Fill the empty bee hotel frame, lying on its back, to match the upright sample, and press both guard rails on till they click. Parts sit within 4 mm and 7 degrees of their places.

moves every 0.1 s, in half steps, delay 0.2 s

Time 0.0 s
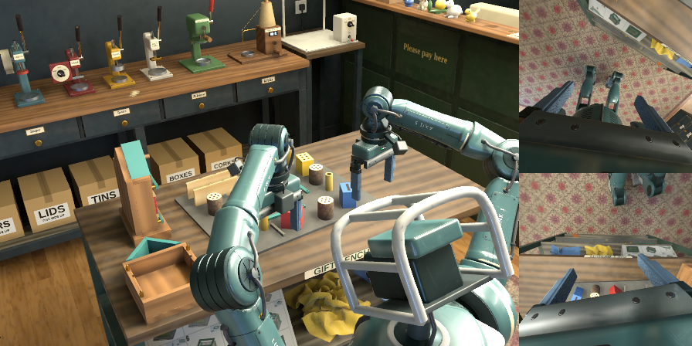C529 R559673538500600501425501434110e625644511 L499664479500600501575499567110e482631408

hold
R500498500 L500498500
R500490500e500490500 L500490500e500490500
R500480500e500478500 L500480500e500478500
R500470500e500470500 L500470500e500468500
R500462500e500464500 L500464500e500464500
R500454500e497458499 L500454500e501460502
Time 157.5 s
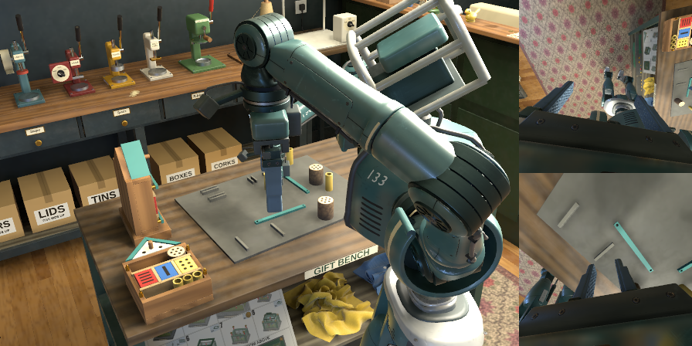C529 R507710597500600500493500600035e568627622 L499605427500600500493499600110e551582383

R568504582500480500500e567450473
R566504583500482500500e560462472
R567502585500482500500e554472473
R567504585500480500500
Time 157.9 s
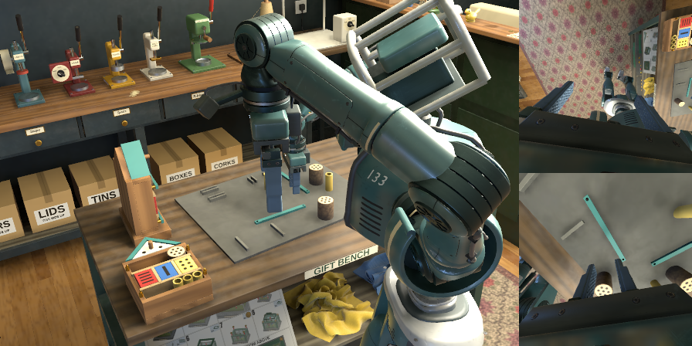C529 R522711616500600500479500598035e584616616 L499605427500600500493499600110e551582383

R567504585500480500500
R566502583500480500500
R566502583501480502500
R563504578501480502500e532512488
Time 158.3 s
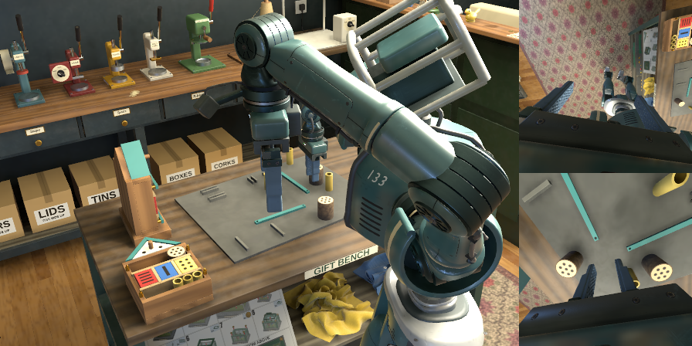C529 R535711632500600500466500594035e593613612 L499605427499600500493499600110e551582383

R551502562500484500500
R535502543500490500500
R517502521
R505500506
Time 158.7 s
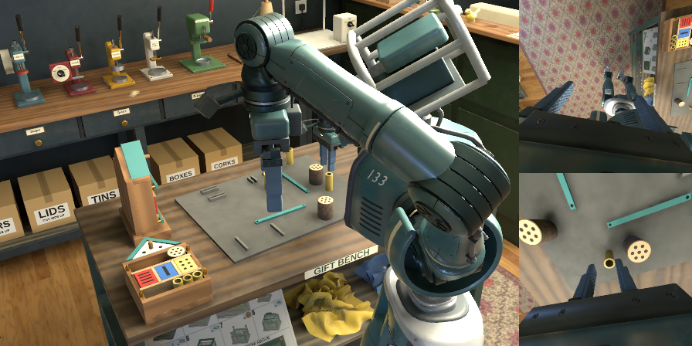C529 R547711646500600500456500590035e598615610 L499605427499600500493499600110e551582383

hold
hold
R497518499
R496536500501500497500
R496542500
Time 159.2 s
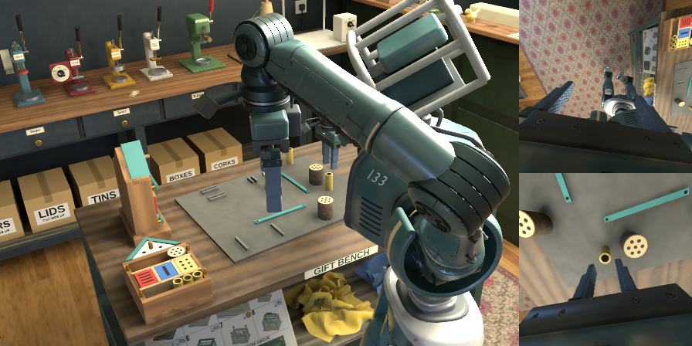C529 R547712646500600500456500590035e597616610 L499605427499600500493499600110e551582383

R499536498502500499500
R500520500
R500506500
hold
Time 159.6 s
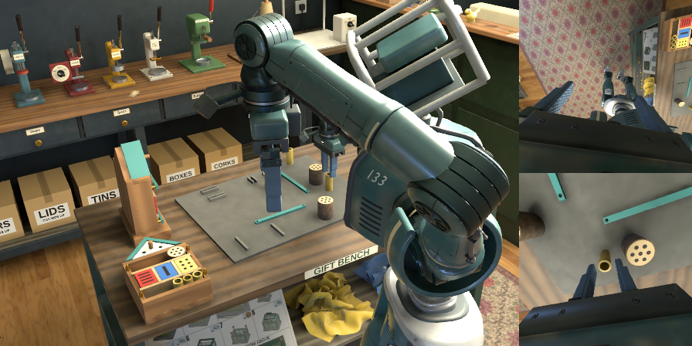C529 R547720646501600501456500590035e594618613 L499605427499600500493500600110e551582383

R500500500500500500465
hold
hold
hold
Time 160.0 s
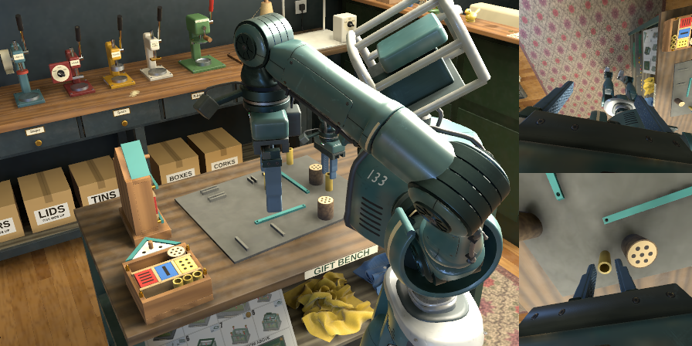C529 R547720646501600501456500590023e594618613 L499605427499600500493500600110e551582383

R500496500
R500478500
R499456498
R496436493e523478479
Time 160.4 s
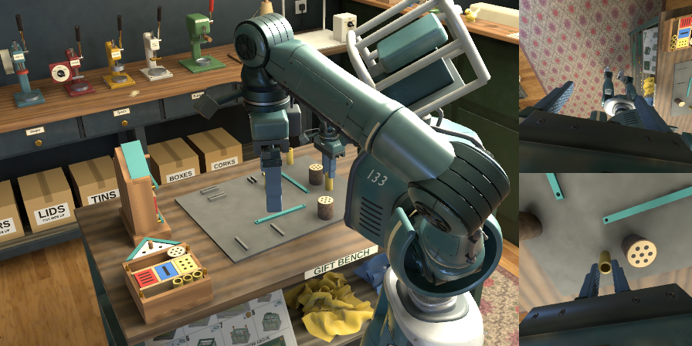C529 R547718646501600501456500590022e595617612 L499605427499600500493500600110e551582383

R490426485e525480479
R475428468e515474481
R460438451e503476487
R445462434e486480498
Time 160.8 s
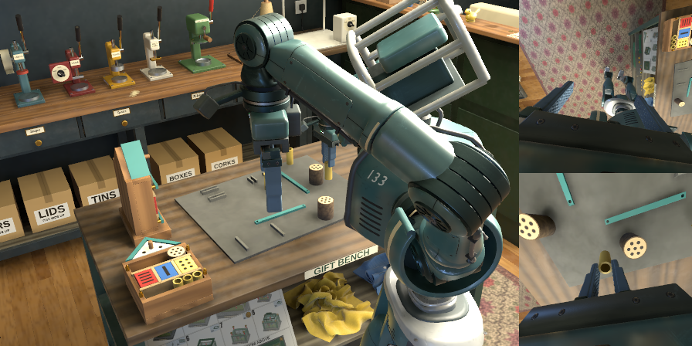C529 R545705644501600501456499590022e599612608 L499605427499600500493500600110e551581383

R437482422e475488508
R431494416e466498517
R431500416
R430502414
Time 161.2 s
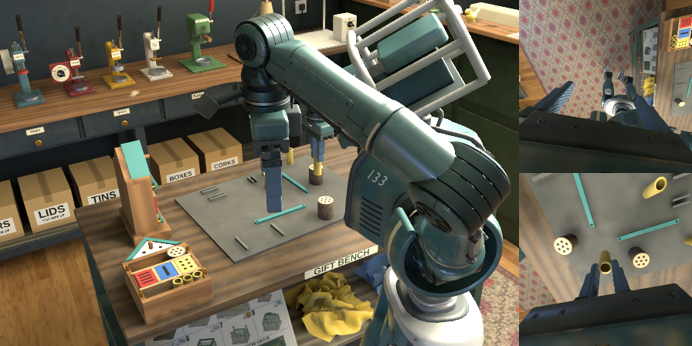C529 R530698626501600501456499590022e594609609 L499605427499600500493500600110e551582383

R431500416
R429500417500498500500
R428502415
R428502415
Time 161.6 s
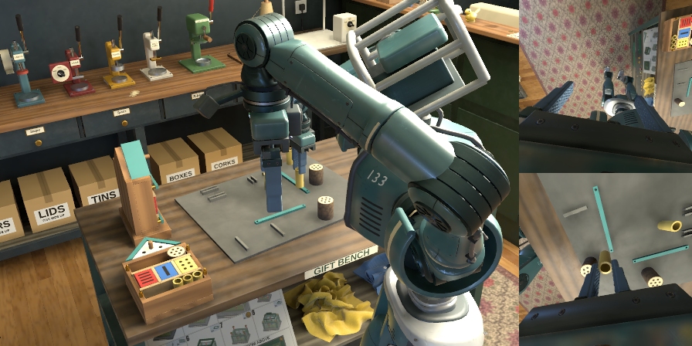C529 R515698608501600501455499589022e582612616 L499605427499600500493500600110e551582383

R428500415
R428500415
R428500415
R428500415
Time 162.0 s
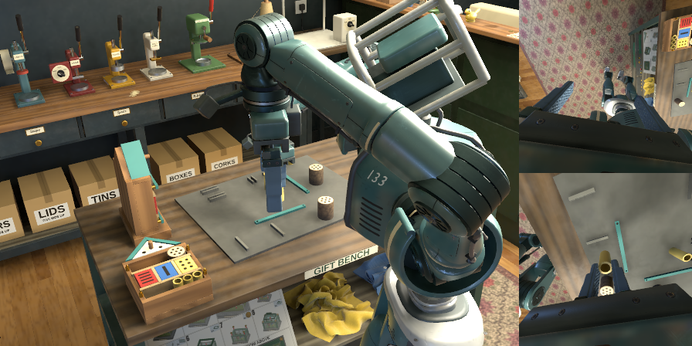C529 R501699591501600501455500589022e563627622 L499605427499600500493500600110e551582383

R428500415
R428500415e385600466
R428500415501498502500
R428500413
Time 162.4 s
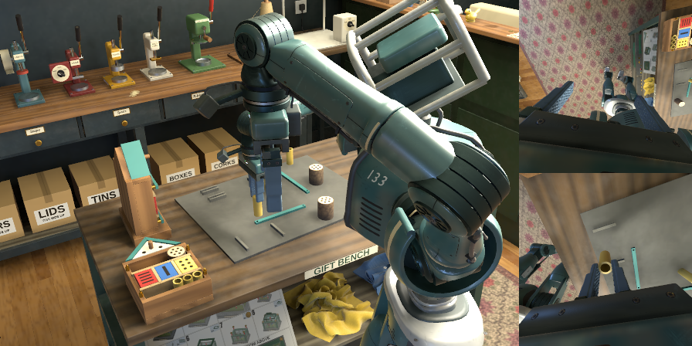C529 R485699573501600500456500590022e539651619 L499605427499600500493500600110e551582383

R429502412
R428500413e403518430
R428500415e411490433
R428500415e420490428
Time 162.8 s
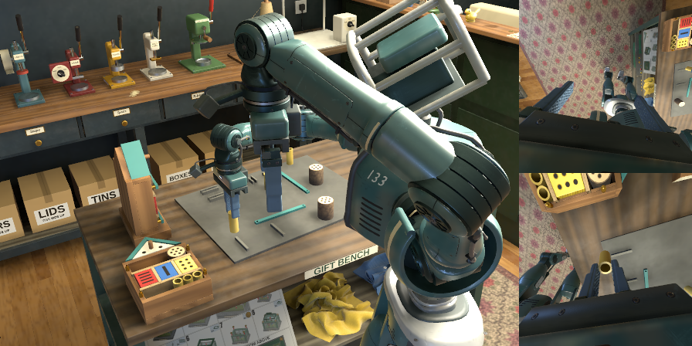C529 R467699552501600500455500589022e516661605 L499605427499600500493500600110e551582383

R430502414e426490423
R429502412e431484420
R428500413e437482415
R428500415e445488407
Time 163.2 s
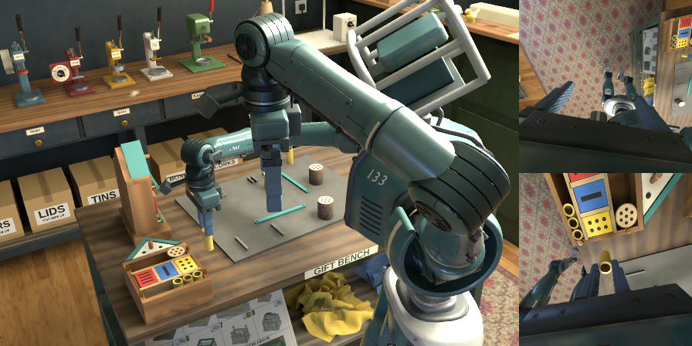C529 R454700535501600500455500589022e499658588 L499605427499600500493500600110e551582383

R433500419
R445502436
R462502454
R480502479
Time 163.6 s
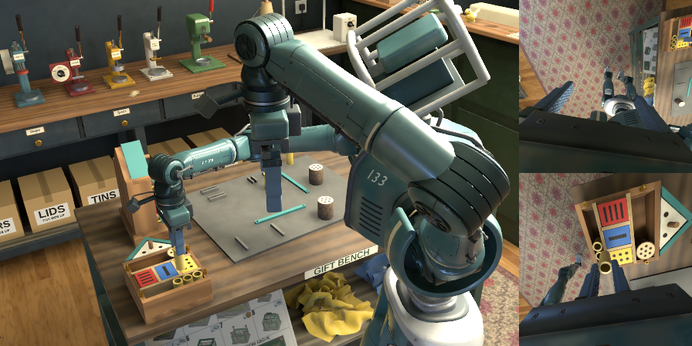C529 R437700516501600500455500589022e489655569 L499605427499600500493500600110e551582383

hold
hold
R500500500
hold
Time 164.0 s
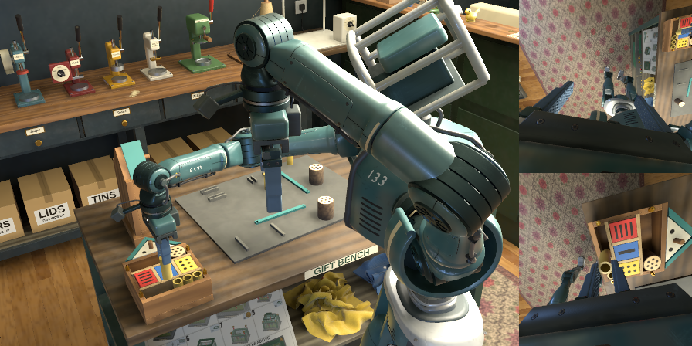C529 R435700514500600500455500589022e487655565 L499605427499600500493500600110e551582383

hold
hold
hold
R499500498
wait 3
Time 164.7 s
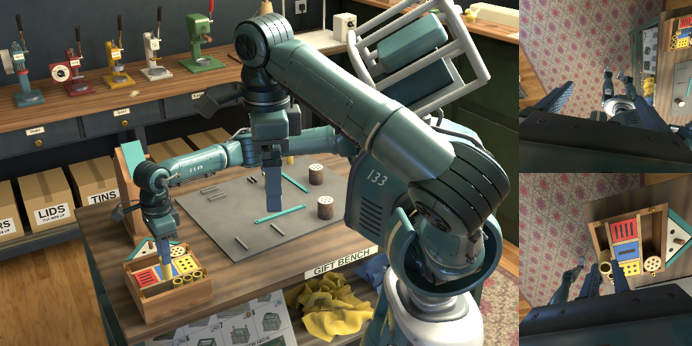C529 R435700513500600500455500589022e487655565 L499605427499600500493500600110e551582383

R499512498503500501500
R498524496
R498528496
R498526501
R499520503
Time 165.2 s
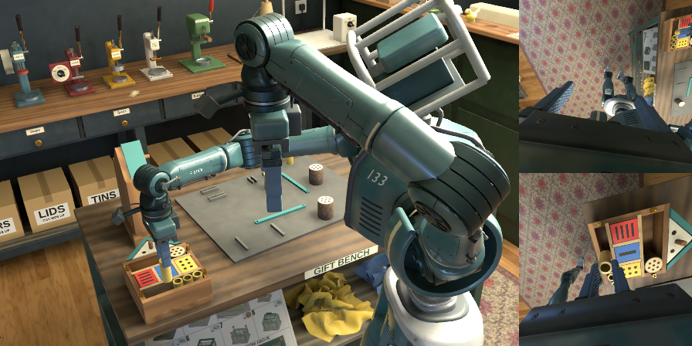C529 R435703513500600501455499589022e487656564 L499605427499600500493499600110e551582383

R497514504
R497512504
R501518502
R503530501
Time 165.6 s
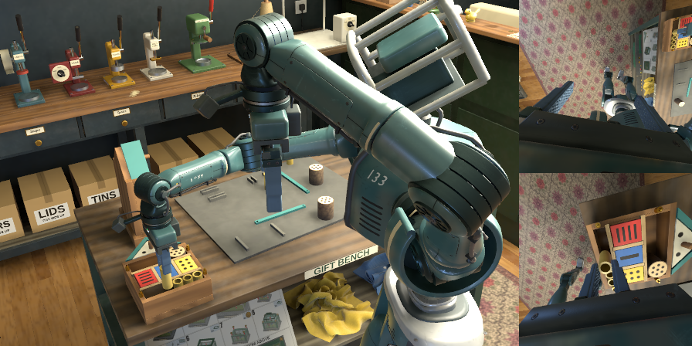C529 R434708513500600501455499589022e488658564 L499605427499600500493500600110e551582383

R503540501
R502542499
R501536497
R500522500
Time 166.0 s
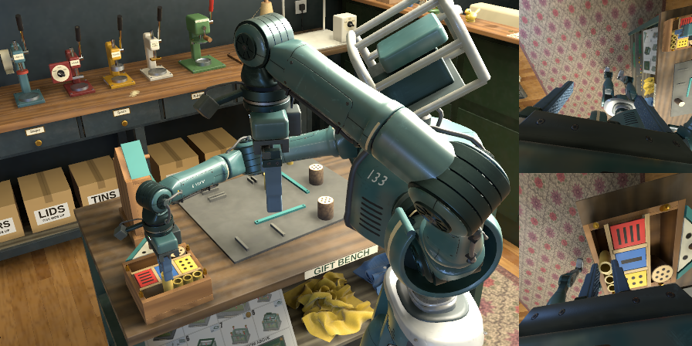C529 R435714514500600501455499589022e489661564 L499605427499600500493500600110e551582383

hold
hold
hold
R500500500500500500510
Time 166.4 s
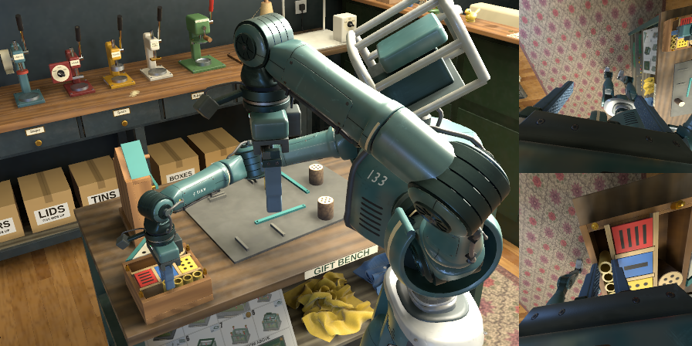C529 R435718513500600501455499589022e489662564 L499605427499600500493500600110e551582383

R500500500500500500509
hold
hold
R500496500500500500528
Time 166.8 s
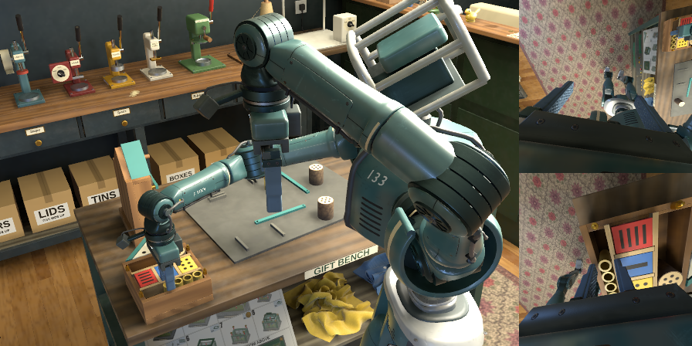C529 R435718513500600501455499589031e489662564 L499605427499600500493500600110e551582383

R501478502
R505460506
R521458530
R540468554
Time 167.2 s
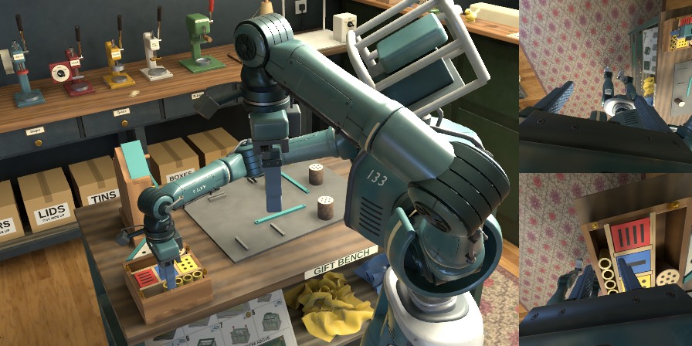C529 R435714514500600501455499589054e489661565 L499605427499600500493499600110e551582383

R555482573
R561494581
R563502585
R565504586
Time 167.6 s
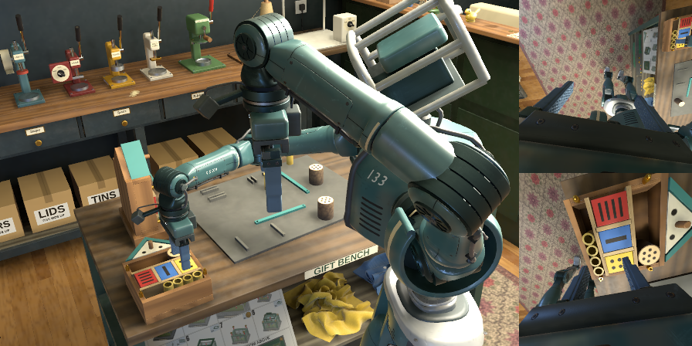C529 R447709530499600501455499589059e496660583 L499605427499600501493499600110e551582383

R565504586
R565504586499500498500
R563504587
R563504587499502498500
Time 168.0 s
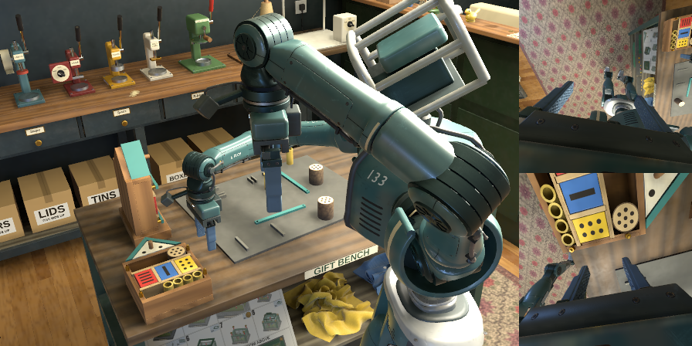C529 R462709549499600501455499589059e510659601 L499605427499600501493499600110e551582383

R563504587
R563504587499500498500
R562504583
R560504580499500498500
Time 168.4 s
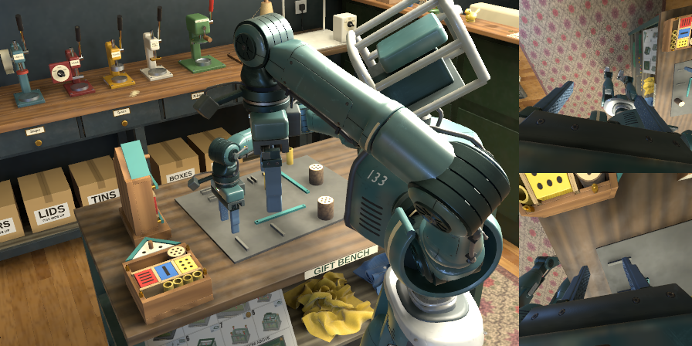C529 R474710566499600500455499589059e529653616 L499605427499600501493499600110e551582383

R547502564
R532502542
R515502521
hold
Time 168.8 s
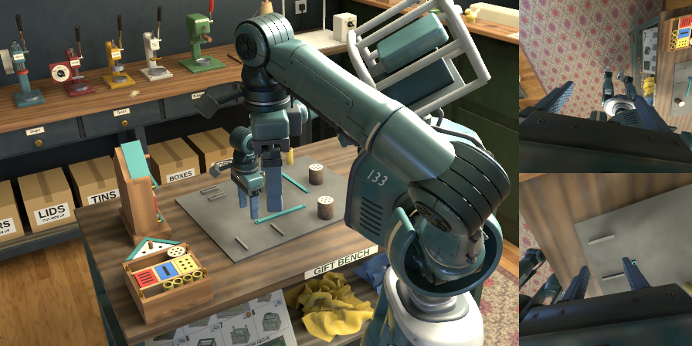C529 R484710580500600500455500589059e545644622 L499605427499600500493499600110e551582383

hold
R500500500
B499500500
B493497500
B483493500
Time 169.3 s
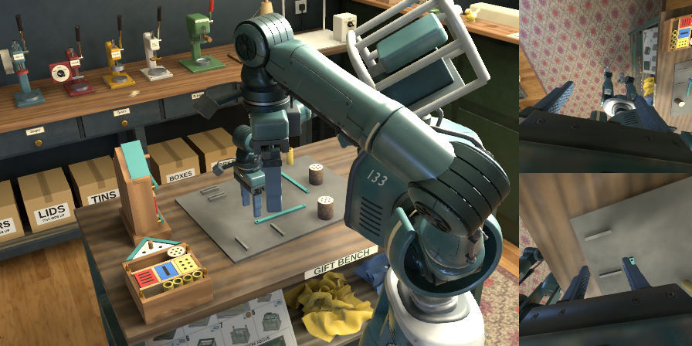C529 R485710581500600500455500589059e546644622 L499605427500600500493499600110e552582383

B471488501
B460484501
B451480501
B445478501
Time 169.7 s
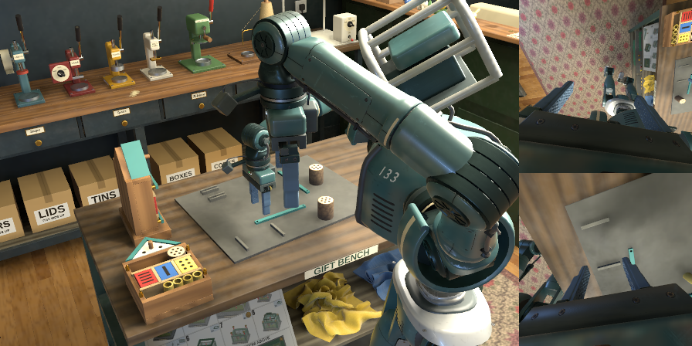C529 R498710587500600500455500589059e557644627 L513605433500600501492499600110e563582388

B442477501
B442477501
B446478501
B451480500
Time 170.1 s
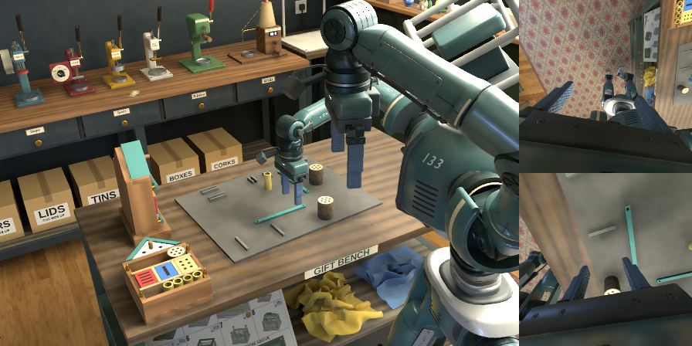C529 R520710597500600500455500589059e580644639 L535605444499600500492500600110e587582400

B459484500
B469488501
B481492501
B492497500
